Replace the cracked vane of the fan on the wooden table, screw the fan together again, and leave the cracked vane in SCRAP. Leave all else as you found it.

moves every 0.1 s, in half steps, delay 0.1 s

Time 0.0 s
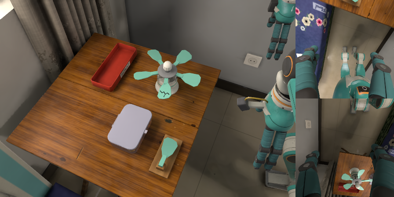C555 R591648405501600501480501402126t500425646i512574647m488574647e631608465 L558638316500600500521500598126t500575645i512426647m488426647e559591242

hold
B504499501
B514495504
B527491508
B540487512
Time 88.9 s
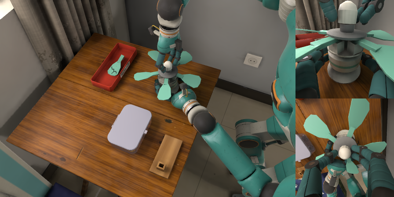C555 R509673403500600500565500576033t500474646i512524646m488525647e546619468 L509692402454512588589500546068t500543645i512458646m488458646e582701294

R496498498t500506500i500496501m500495500
Ri500496500m500495500
R500500500500510500500t500504499i500497499m500497499
R500500500500550500500t500510497i500492498m500492498
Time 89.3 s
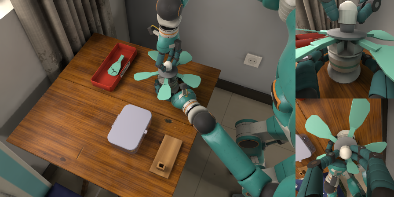C555 R508673402500600500566500575024t500480646i512521647m488521647e546619467 L509692402454512588589500547068t500543645i512458646m488458646e582701294

R498500502500592500500t500514495i500490497m500489497
R498500502500612498500m500490497e500496500
R500500502500616498500t500511496
R500500502500616500500t500508497i500494498m500494498
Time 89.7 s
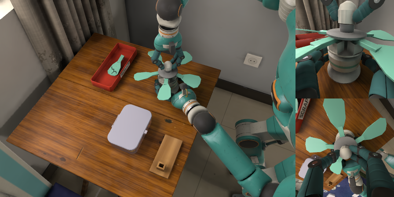C555 R508673403500600500599500517020t500482645i512519646m488519646e546619467 L509692402454512588589500546068t500543645i512458647m488458646e582701294

R500498502500616500500t500507498i500495499m500495499
R500498502498616498500t500505498i500496499m500496499e500494500
R502500502498616498500i500497499
R502500500500616498500t500504499i500497499m500497499
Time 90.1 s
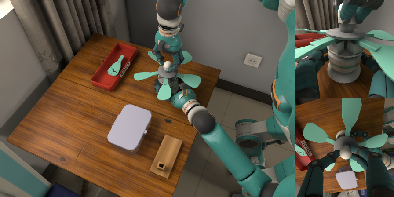C555 R508673403500600500576500435021t500482645i512519646m488520647e546618468 L509692402454512588589500546068t500543645i512458647m488458646e582701294

R502500500500616498500t500503499
R502500500500616500500
R502500500500616500500i500498500e502494502
R502500500498618498500
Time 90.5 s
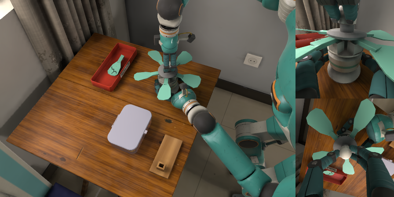C555 R509673403500600500498500400021t500481645i512519646m488520646e546619468 L509692402454512588589500546068t500543645i512458647m488458646e582702294

R502500498498618498500
R502500498500616498500
R502500498500616500500i500498499m500498500e500496502
R500500498500616500500
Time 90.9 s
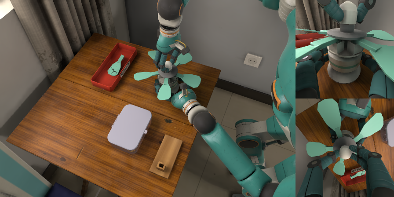C555 R509673403500600500421500439021t500481646i512519647m488519646e546618468 L509692402454512588589500546068t500543645i512458647m488458646e582701294

R500500498498616498500i500499499
R500500498498616498500t500503499
R500500498500618498500
R500500498500618500500t500504499m500498499e498494496
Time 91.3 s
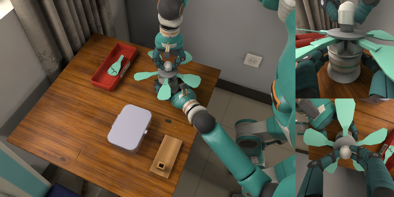C555 R509673403500600500402500522022t500481645i512519646m488520647e546618468 L509692402454512588589500546068t500543645i512458647m488458646e582702294

R498500498500616500500i500497499m500497499
R498500498500616498500t500505499
R498500498498616498500
R498500500500616500500e500496500
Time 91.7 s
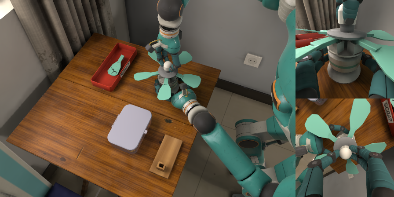C555 R509673402500600500455500589021t500481646i512519646m488520647e546618467 L509692402454512588589500546068t500543645i512458647m488458646e582701294

R498500500500608500500t500504498
R498500500500568500500t500503499i500498500m500498500
Rt500502499i500499500
R498500500500504500500t500503499m500498499
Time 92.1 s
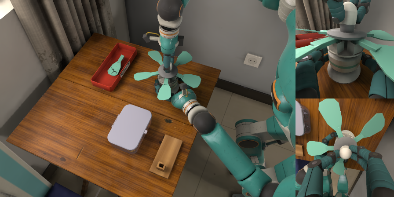C555 R509673402500600500516500599022t500481646i512519646m488520647e546618467 L509692402454512588589500546068t500543645i512458647m488458646e582701294

Ri500498499
Rt500502499
R500500500t500501500i500499500m500499500
R500500500500492500500t500499500i500501500m500501500
R500500502500450500500t500498500i500503500m500502500
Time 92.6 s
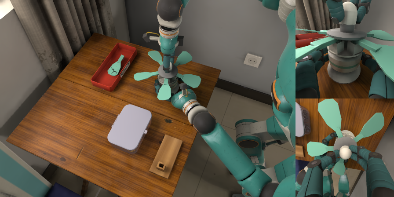C555 R509673402500600500516500599023t500480646i512519646m488520647e546618467 L509692402454512588589500546068t500543645i512458646m488458646e582701294

R500500502500408500500t500496500i500504500m500504500
R500500502500388502500t500496500i500505500m500505500e502496502
R500500502500384502500t500495499m500503500
R500500502500384502500t500497500
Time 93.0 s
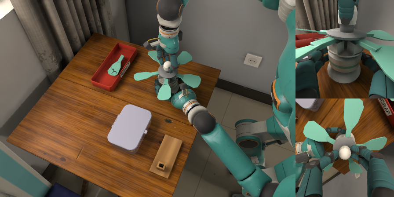C555 R508673403500600500450500587031t500476646i512524646m488524647e546618468 L509692402454512588589500547068t500543645i512458646m488458646e582701294

R500500500502384500500
R502500500502384500500e498498498
R500500500500384502500
R500500500500382502500
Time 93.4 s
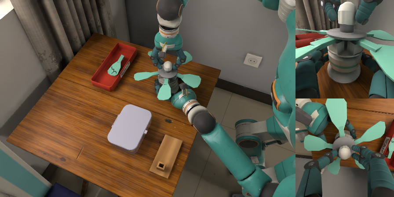C555 R509673403500600500401500517035t500473646i512525646m488525647e546618467 L509692402454512588589500546068t500543645i512458646m488458646e582701294

R500500500500382500500
R500502500502384500500e498496498
R500500500500384502500
R500500500500384502500
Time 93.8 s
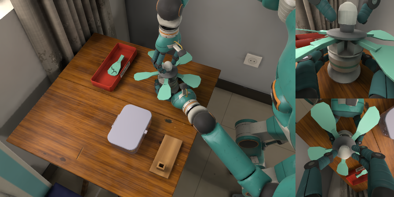C555 R509673403500600500425500434035t500473646i512525646m488525647e546618467 L509692402454512588589500547068t500543645i512458646m488458646e582701294

R500500500500384502500
R500500500502384500500
R500500500502384500500e498496498
R500500500500384502500
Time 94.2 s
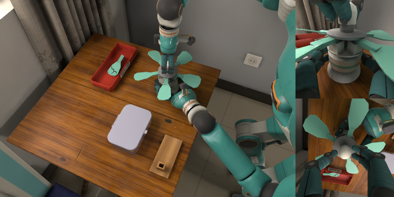C555 R509673403500600500503500400035t500473646i512525646m488525647e546619468 L509692402454512588589500547068t500543645i512458646m488458646e582701294

R500500500500384502500
R500500500500384502500
R500500500500384502500e500498498
R500500500502384502500
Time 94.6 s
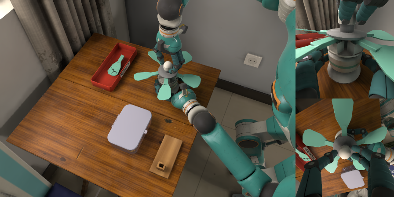C555 R509673403500600500579500439035t500473646i512525646m488525647e546619468 L509692402454512588589500547068t500543645i512458646m488458646e582702294

R500500500502384502500
R500502500500384500500
R500500500500384500500e500496500
R500498500500384502500
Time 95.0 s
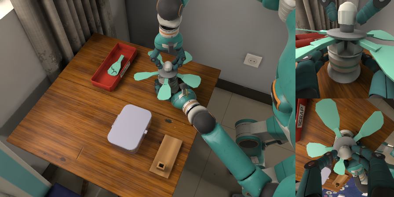C555 R509673403500600500597500522035t500473646i512525646m488525647e546619468 L509692402454512588589500546068t500543645i512458646m488458646e582701294

R500498500500392502500
R500502500502432500500
R500500500500476500500
hold
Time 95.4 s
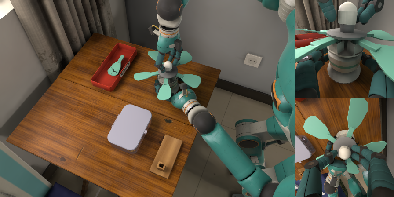C555 R509673403500600500565500576035t500473646i512525646m488525647e546619467 L509692402454512588589500547068t500543645i512458646m488458646e582701294

R500500500
Rt500505500i500496500m500496500
R498502498t500506500m500495500
R498502496t500506500i500496500m500495500
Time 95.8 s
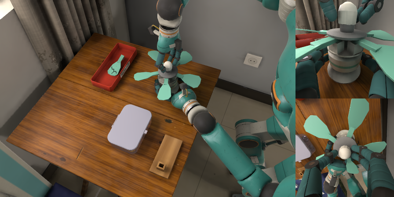C555 R509673403500600500565500576030t500476646i512523646m488523647e546619468 L509692402454512588589500547068t500543645i512458646m488458646e582701294

Rt500501500i500500501m500499500
R500498500500508500500t500508497i500495498m500494498
R500498500500548500500t500515494i500489496m500489496
R498500502500592500500t500511496i500492497m500491497e500494500
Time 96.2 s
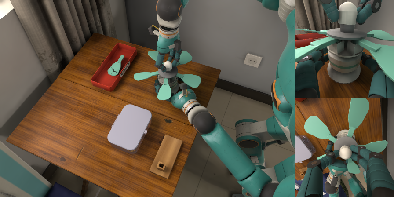C555 R508673402500600500571500571022t500480645i512520646m488520646e546619467 L509692402454512588589500547068t500543645i512458646m488458646e582701294

R498500502500612500500t500510496
R500498502500616498500t500511496i500493498m500491497
R500500502500616498500i500492498m500490497
R500500502500616498500
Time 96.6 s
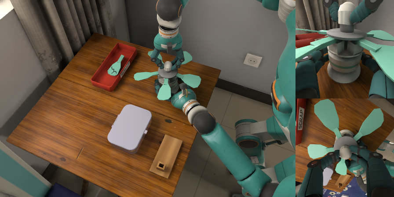C555 R508673403500600500600500495021t500481645i512519645m488519646e546619467 L509692402454512588589500546068t500543645i512458647m488458646e582701294

R502498502500618500500t500512496e502494502
R502500502500618500500i500493498
R502500502498616498500
R502500500498616498500
